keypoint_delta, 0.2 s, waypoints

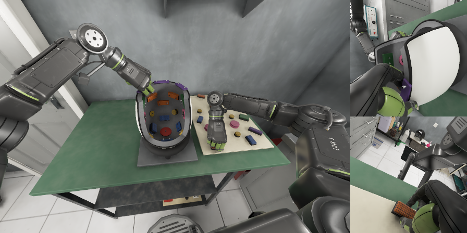R 200 476 311, 8 100 0, -6 0 -100, 8, tips 15 31 124, 15 66 125, 6 44 68, -10 40 60, -21 40 55. L -128 253 433, 6 78 62, -85 -28 44, 15, tips 14 -31 124, 23 -61 125, 5 -61 125, -10 -43 56, -22 -42 51. Base. Camera 511, 0 68 73, 100 0 0

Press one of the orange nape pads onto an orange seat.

R500487500500501491501501508t502519493i504481494m500500497r500501497l500500498 L502501498514505494490497506t508448465i496527487m500524486r500501500l500500500 B500500500
